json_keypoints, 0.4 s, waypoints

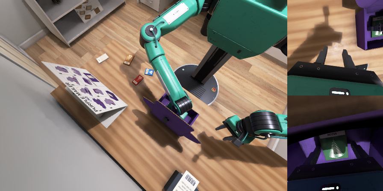R 623 3 838, 0 -1 -100, -1 -100 1, 91. L 582 241 967, 19 -7 -98, -35 -94 0, 45. Base. Camera 864 -19 1628, -26 -23 -94, -65 76 -1
{"right": {"points": [622.2, 4.2, 957.8, 623.1, 58.8, 837.3, 622.1, -52.6, 838.3]}, "left": {"points": [559.9, 249.1, 1084.4, 570.9, 210.2, 966.9, 593.5, 270.9, 966.8]}, "base": [0.0, 0.0, 0.000]}

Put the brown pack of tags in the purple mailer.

{"right": {"points": [614.2, -2.4, 1037.8, 615.4, 52.4, 917.4, 614.4, -59.0, 918.2]}, "left": {"points": [559.1, 249.0, 1084.0, 570.9, 210.0, 966.5, 593.3, 270.7, 966.5]}, "base": [0.2, 0.2, 0.000]}
